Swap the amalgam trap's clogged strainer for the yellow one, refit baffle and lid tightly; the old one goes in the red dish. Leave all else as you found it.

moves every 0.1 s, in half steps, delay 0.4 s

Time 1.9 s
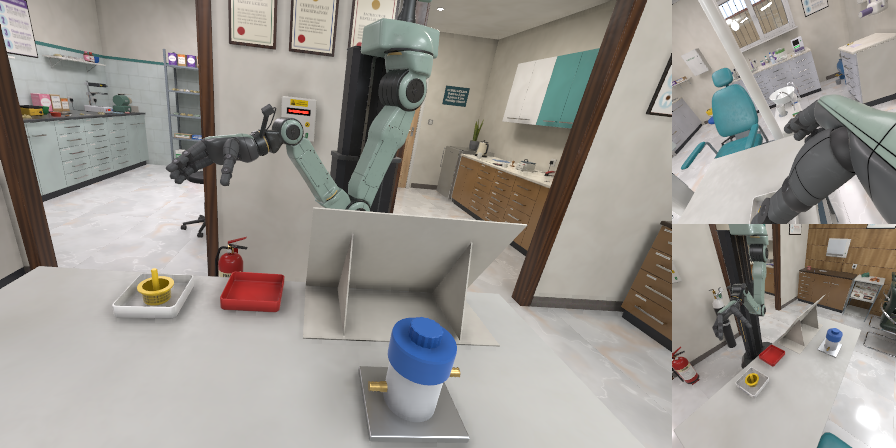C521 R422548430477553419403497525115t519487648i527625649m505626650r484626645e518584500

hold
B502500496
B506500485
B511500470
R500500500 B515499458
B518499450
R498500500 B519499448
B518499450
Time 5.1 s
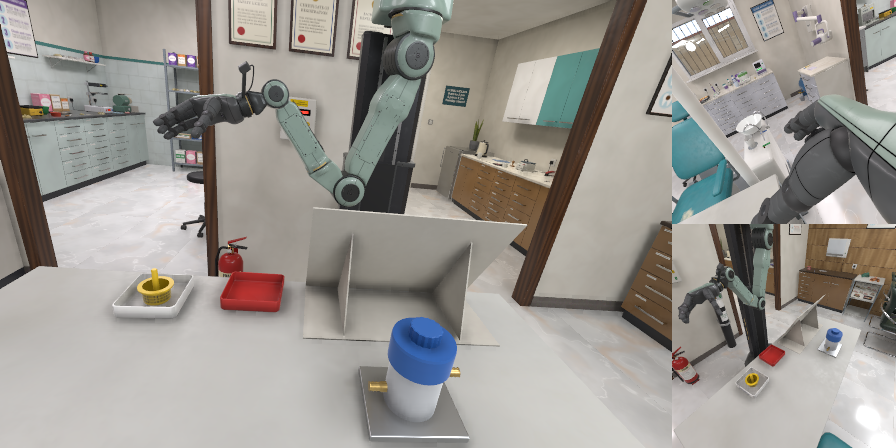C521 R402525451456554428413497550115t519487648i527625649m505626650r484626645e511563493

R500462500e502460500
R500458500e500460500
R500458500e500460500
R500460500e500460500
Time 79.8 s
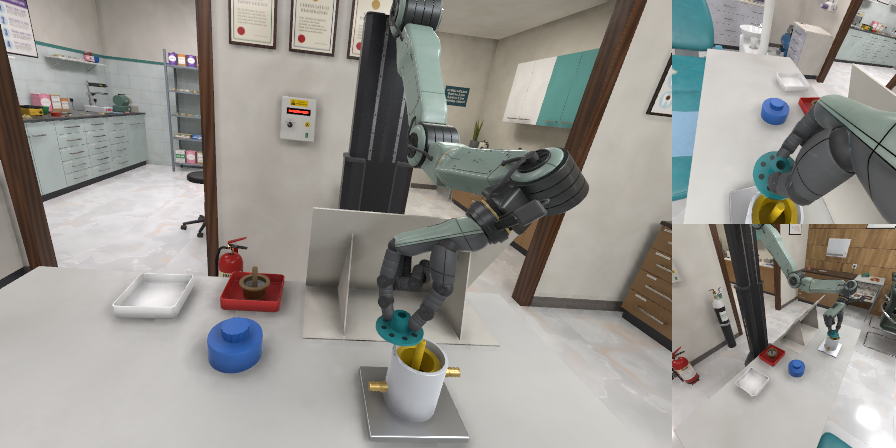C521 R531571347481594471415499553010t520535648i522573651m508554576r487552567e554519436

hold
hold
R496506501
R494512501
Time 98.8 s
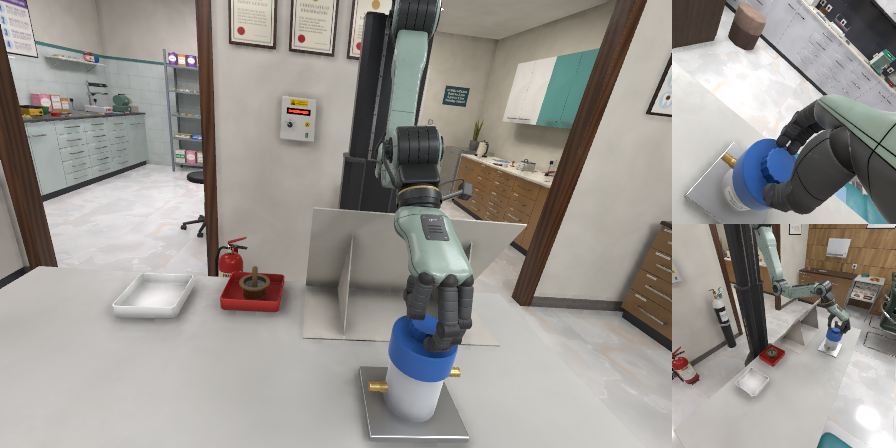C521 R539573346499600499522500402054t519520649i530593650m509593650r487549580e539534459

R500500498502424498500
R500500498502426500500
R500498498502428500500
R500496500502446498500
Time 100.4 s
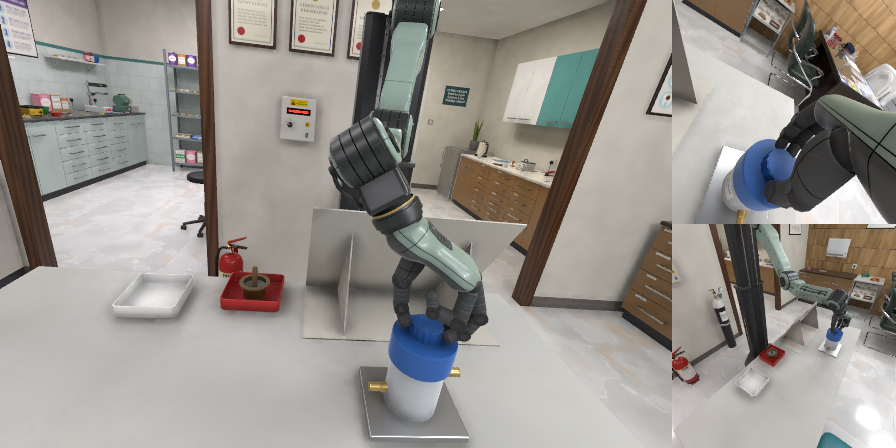C521 R539573346500600500597500477044t519524649i530587650m509587650r487549580e527515432

R498502500500526500500t504532491i498483496m499483494
R498500500500552500500i498484496r500500496
R500500500500568500500t503531491i498483496m499483494r500500497
R500500500500574500500i498482495r500500497
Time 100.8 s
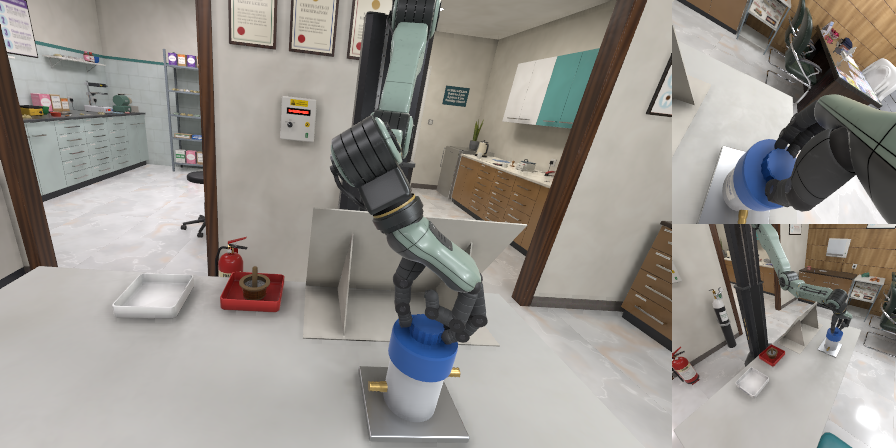C521 R539573346500600500596500473040t519526648i531585650m508585650r487549579e528515432

R500500500500574500500r500501497
R498500500498572500500
R498500500498568502500r500501497
R500500500500566502500
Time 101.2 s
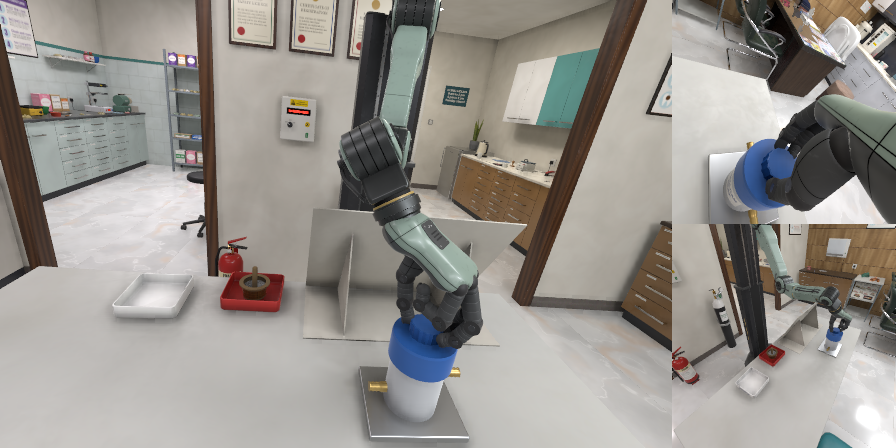C521 R539573346500600501577500437038t519527648i531584650m508585650r487549574e530524442

R498500500500566500500r500501497
R498500500498564500500
R498500502498562502500
R498500500500562502500
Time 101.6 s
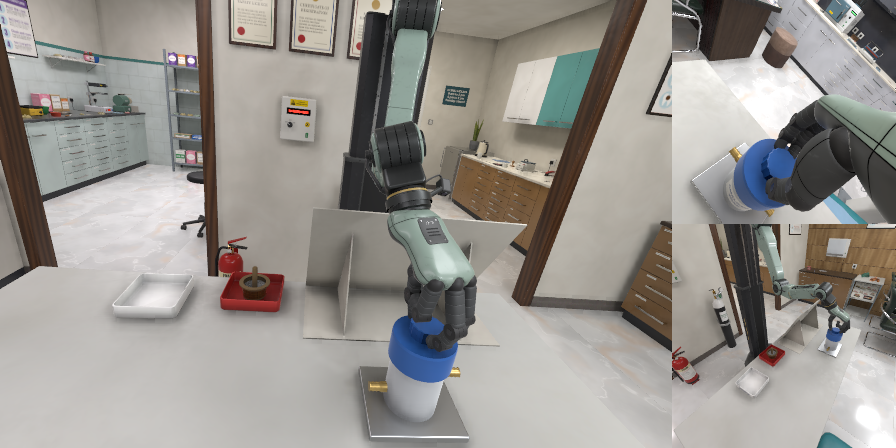C521 R539573346501600501534501406038t519527648i531584650m507584650r487550570e536532455

R498500500500562500500
R498500502500562500500
R498500500500562502500
R498500500500566502500
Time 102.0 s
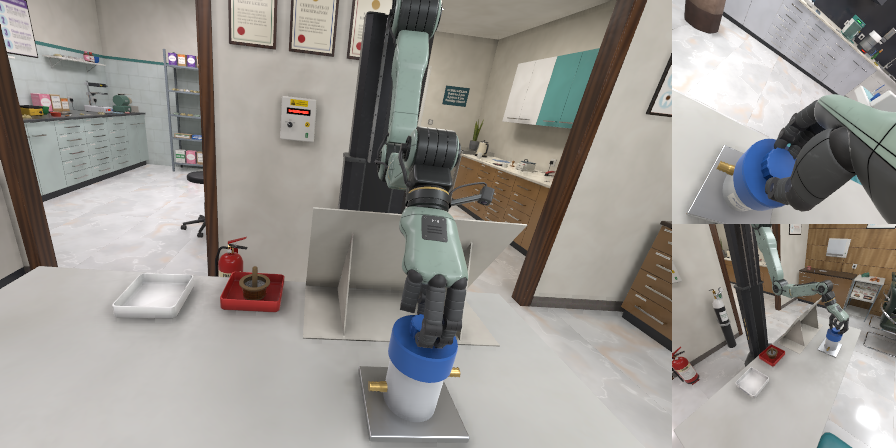C521 R539573346501600500485500401038t520527648i531584650m507584650r487551568e541535460

R498500500500568500500
R498502500500570500500
R498502500502574500500
R498500500502576502500
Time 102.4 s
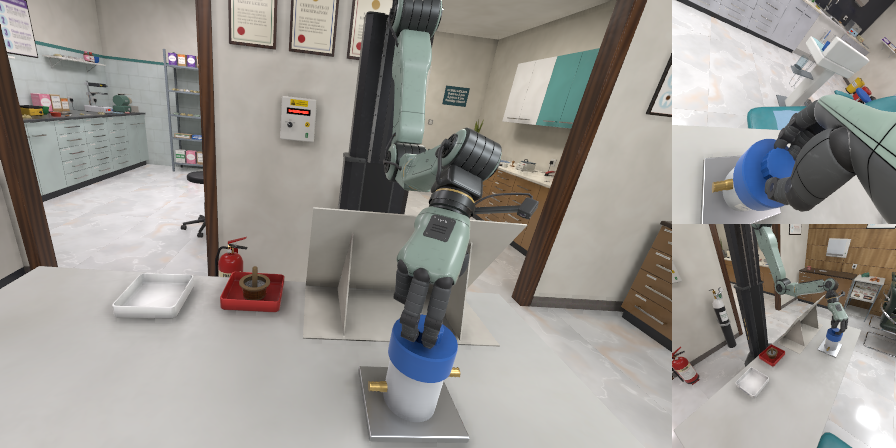C521 R539573346501600500440500420038t520527648i531584650m507584650r487551568e546534458

R498500500502576502500
R500500502500574500500t502532490m501485495r500501499
R498502502500570500500
R498502500502562500500
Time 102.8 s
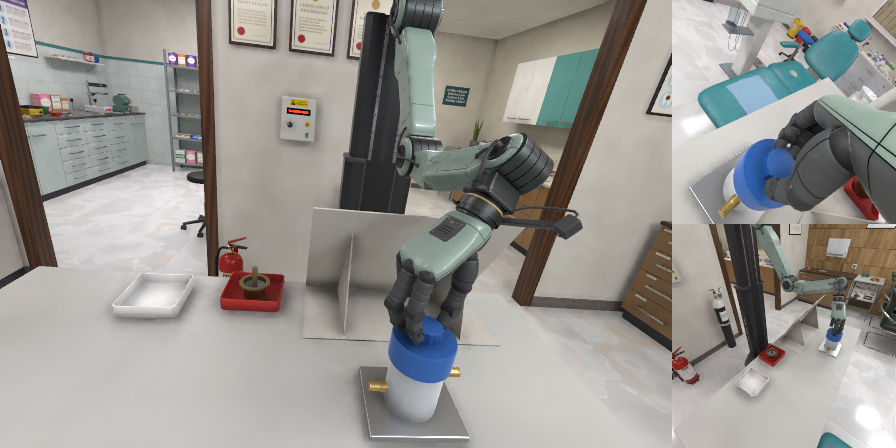C521 R539573346501600499407501464038t520527648i531584650m507584649r487551568e551528448

R498500500502556500500
R498500500500538500500
R498500500500516500500
hold
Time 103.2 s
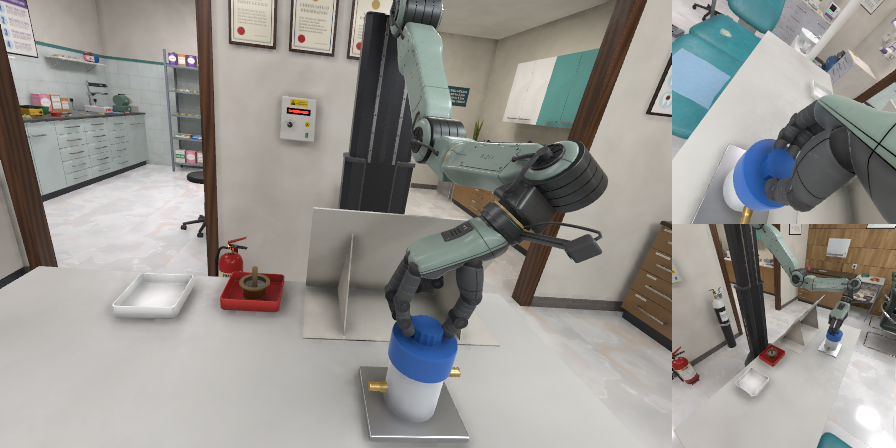C521 R539574346500600499402501519038t520526648i532583650m509584650r487552567e555516432

hold
Rt502522495i498489498m499490497
R500500502500496500500t500505499i499498499m500498499
Rt500499500i500501500m500501500
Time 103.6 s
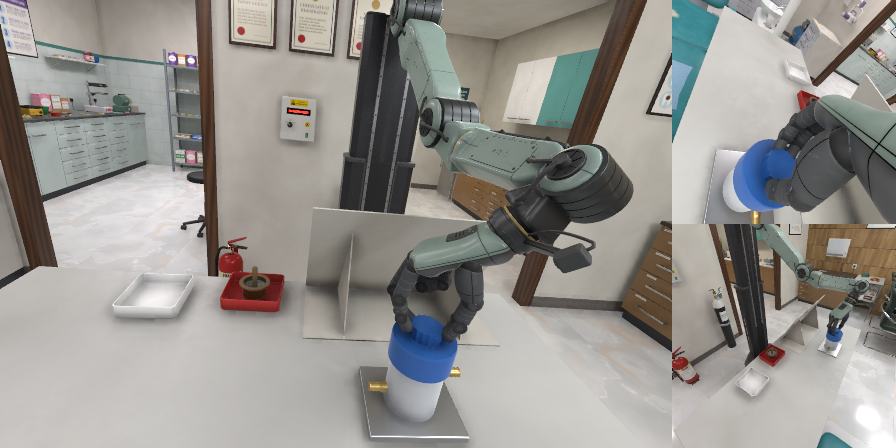C521 R539574346500600499409500541038t519526648i532583650m509584650r487552567e556506422

R500500502500494500500
R500500500500490500500i500501500m500501500
R500500500500482500500t499500500i500501500m500501500
R500500500500464498500t499498500i500504500m500504500
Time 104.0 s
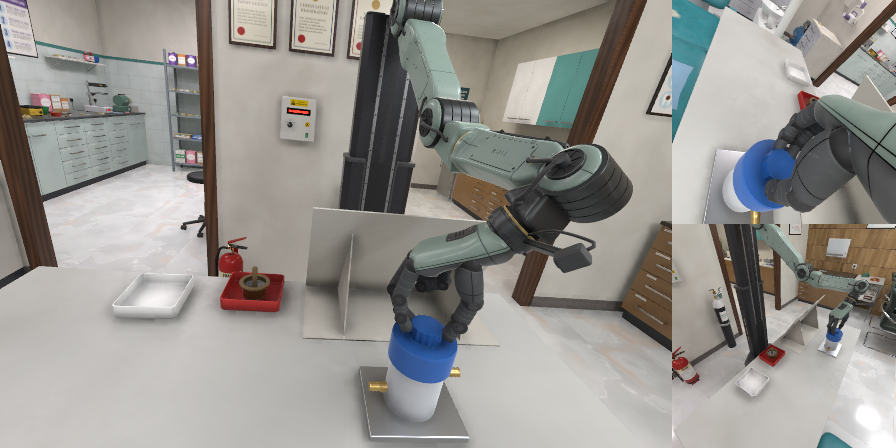C521 R539574346500600499408500540040t519525648i532584650m508584650r487552567e556506423

R500500500500446498500t499495500i500507500m500508500r500498505
R500500500500434500500t500495500i499506500r500497507
R500500502498428500500t500498500m500503500r500498509
R500500500498424500500t501501500r500499507
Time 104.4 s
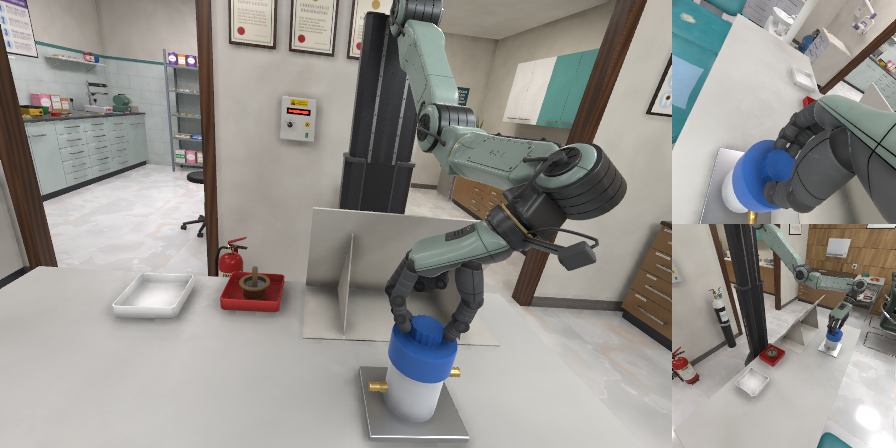C521 R539573346500600500404500529044t519523649i532585650m509586650r487552567e556509425

R500500500498424500500r500500505
R500500500498424500500
R500500500498426500500
R500500500498428498500r500500501
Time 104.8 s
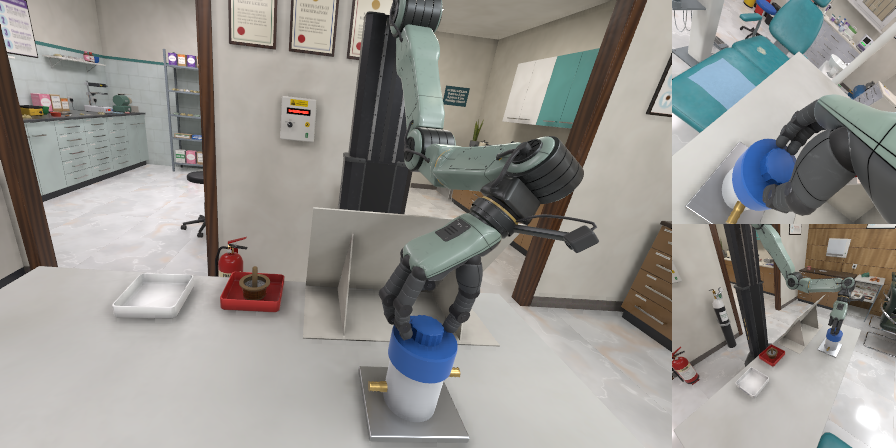C521 R539573346501600500402501478055t519519649i531592650m509593650r487549575e554522439

R500500500500430498500
R500500498500434498500
R500500498498438498500
R500500498498438498500
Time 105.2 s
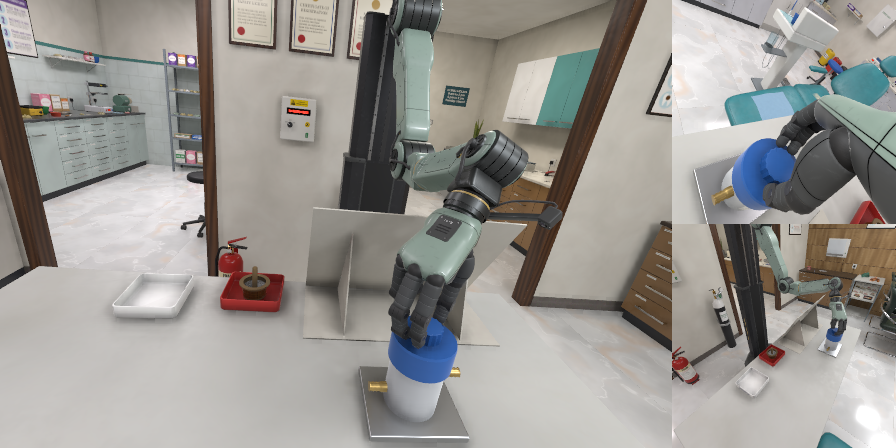C521 R539573346500600500430500428053t519520649i531592650m509592650r487549579e549531453

R500502500500438498500
R500500500500438498500
R500498498500438498500
R500500498500438498500
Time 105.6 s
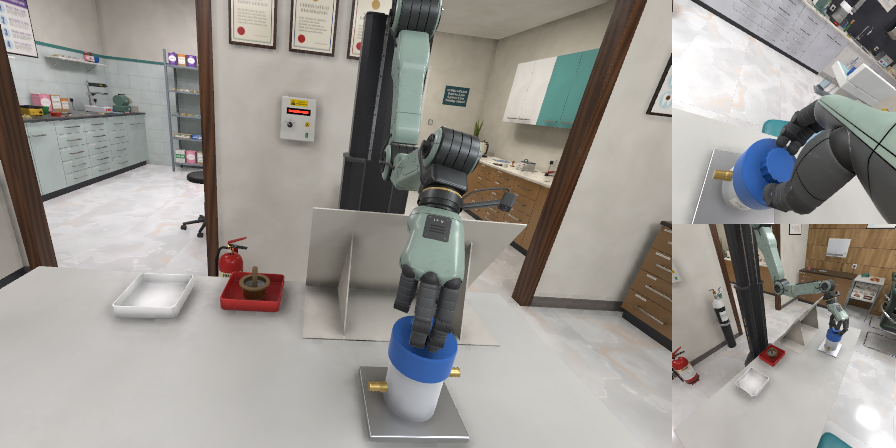C521 R539573346500600501474501404053t520520649i531592650m509592650r487549580e544534460

R500500498500436498500
R500500500502436498500
R500498500502434498500
R500498498502428498500
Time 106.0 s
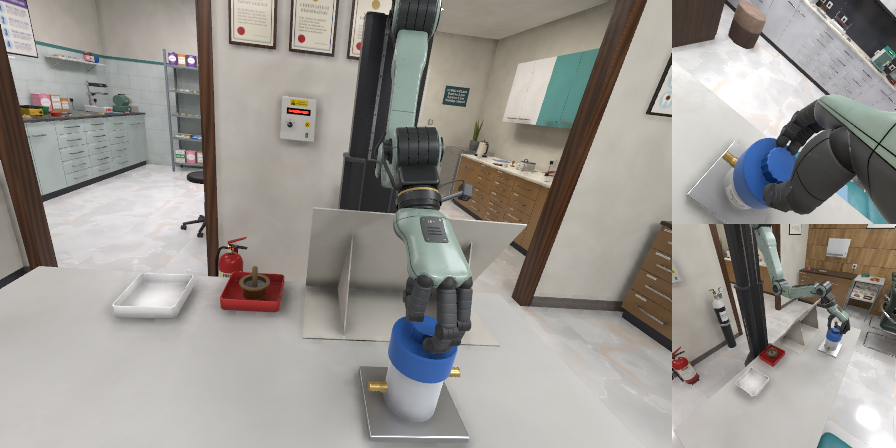C521 R539573346499600500521501402053t520520649i531592650m509592650r487549580e539534458

R500498498502426498500
R500498498502426498500
R500498500502426498500
R500496500502446498500
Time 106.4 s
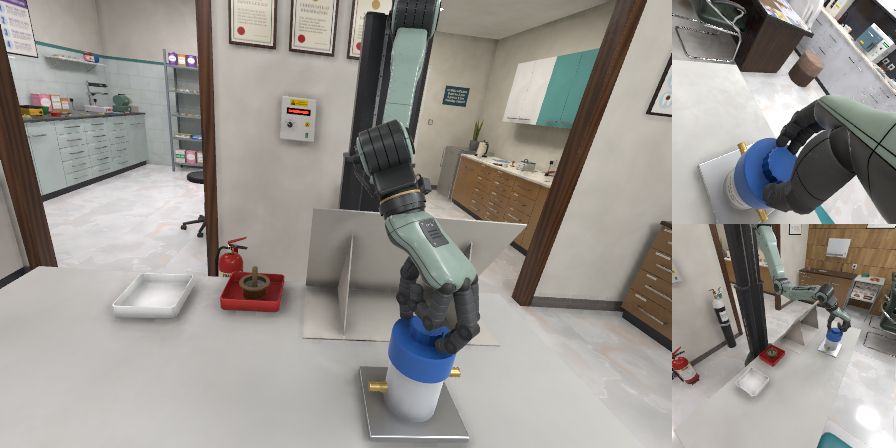C521 R539574346499600500567501425053t520520649i531592650m509592650r487549580e534529450

R500496500502478498500
R500498500
hold
hold
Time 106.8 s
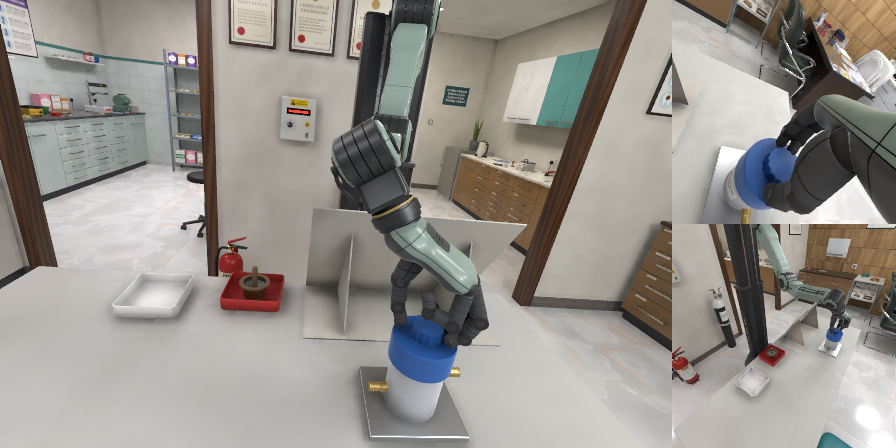C521 R539574346500600500596500472053t520520649i531592650m509592650r487549580e528518435

Rt500504500i500496500m500496500
Rt500505500i500495500m500495500
R502500500500502502500i500495500m500495500
Rt500504500i500495500m500495500
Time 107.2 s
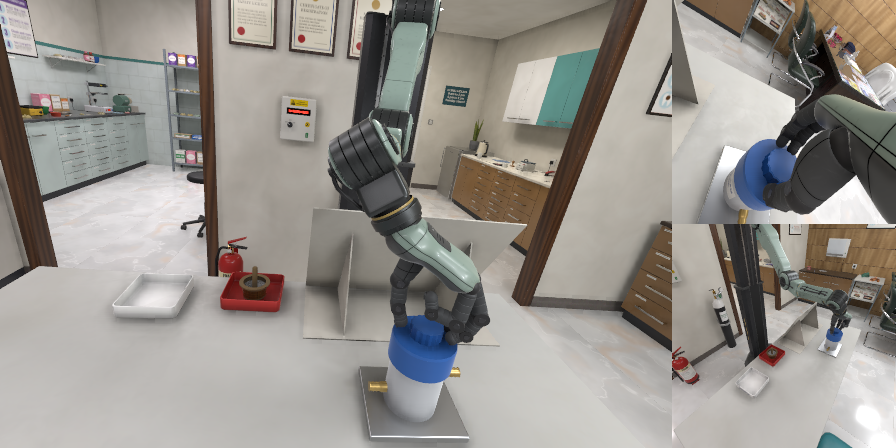C521 R539573346500600500597500476053t520520649i531592650m509592650r487549580e527515431

R500500500500502500500t500504500i500495500m500495500
R500500500500504500500t500499500i500495500m499500500
R498500500500506500500t500507499i499497500m499496499r500500499
R498502500498508500500t502520496i499492498m499490497r500500497
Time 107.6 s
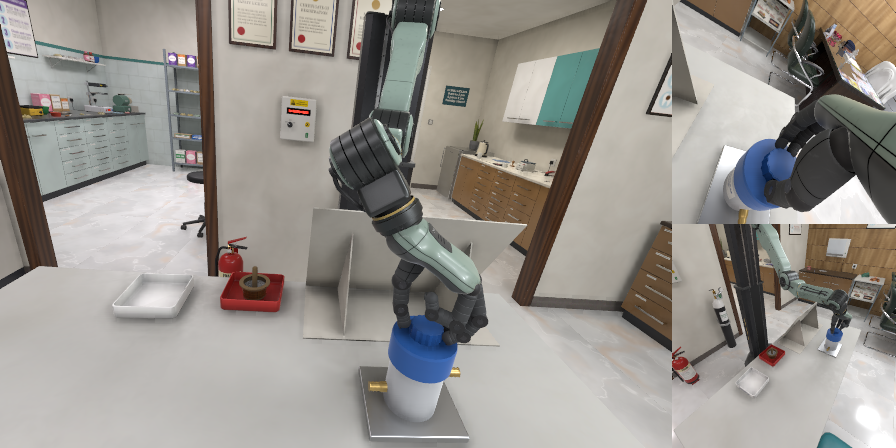C521 R539573346500600501597501476044t520524649i531587650m509588650r487549580e528515432

R498502500498526500500t503532491i498486496m500484494r500500496
R500500500500552500500t503532490i498485495m500484494
R500500500500568500500t503533490i498483495m500482494r500500497
R500500500500574500500i498483496r500500497
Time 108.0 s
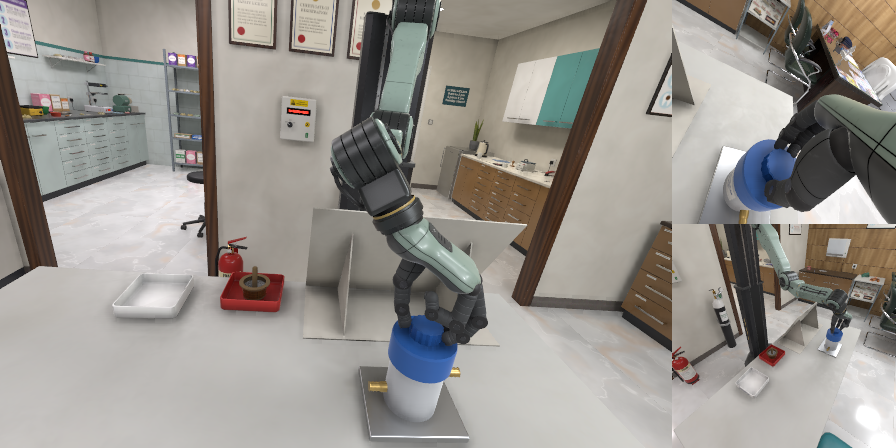C521 R539573346500600501596500472041t519525649i531585650m508586650r487549579e528515432

R500500500500574500500r500500497
R500500500500570500500r500501497
R500500500498568500500m499482494r500501497
R500500500498566502500
